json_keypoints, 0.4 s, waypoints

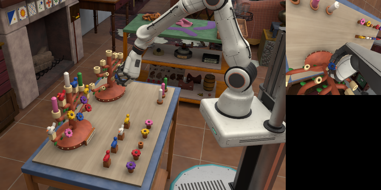R 572 -377 144, 65 -49 -58, -9 70 -70, 30, tips 21 39 176, 34 90 178, 9 91 178, -14 61 80, -31 60 72. Base. Camera 668 1028 879, -14 -84 -52, -99 15 3
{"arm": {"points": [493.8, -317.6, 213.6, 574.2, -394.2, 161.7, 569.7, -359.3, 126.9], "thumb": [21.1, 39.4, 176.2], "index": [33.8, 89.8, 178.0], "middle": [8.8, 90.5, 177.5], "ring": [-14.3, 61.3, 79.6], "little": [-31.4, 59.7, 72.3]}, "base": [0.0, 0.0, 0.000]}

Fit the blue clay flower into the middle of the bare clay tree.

{"arm": {"points": [500.5, -323.3, 206.4, 580.3, -394.7, 149.6, 577.1, -370.2, 125.0], "thumb": [24.9, 63.3, 170.2], "index": [31.7, 77.1, 174.2], "middle": [8.4, 79.6, 173.5], "little": [-30.9, 59.7, 72.3]}, "base": [-0.1, 0.2, 0.000]}
